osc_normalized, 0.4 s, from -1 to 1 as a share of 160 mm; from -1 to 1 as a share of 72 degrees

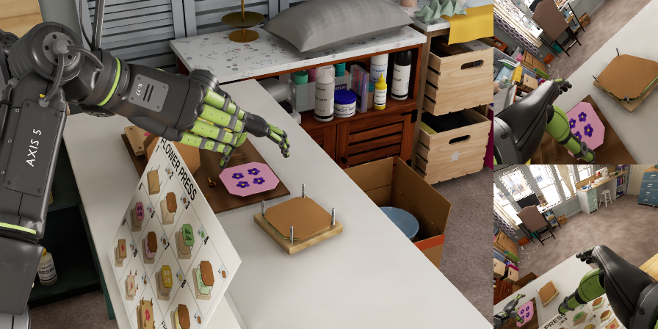R 412 -241 479, 38 68 -63, 82 -56 -11, 96, tips 15 -12 123, 21 106 124, 4 106 125, -13 107 122, -28 104 102. L 561 204 97, 2 2 -100, -100 -9 -2, 96, tips 15 27 114, 21 -120 114, 4 -121 116, -13 -121 112, -28 -118 91. Base. Camera 357 -999 870, 13 83 -54, 98 -17 -4

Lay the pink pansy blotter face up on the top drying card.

[-0.002, 0.006, 0.002, 0.000, 0.000, 0.000, -1.00, 0.000, 0.000, 0.000, 0.000, 0.000, 0.000, 0.000, 0.000, 0.000, 0.000, 0.000, 0.000, 0.000, 0.000, 0.000, -0.051, 0.188, -0.170, -0.006, -0.002, 0.061, -1.00, 0.000, 0.000, 0.000, 0.000, 0.000, 0.000, 0.000, 0.000, 0.000, 0.000, 0.000, 0.000, 0.000, 0.000, 0.000, 0.000, 0.000, 0.000]
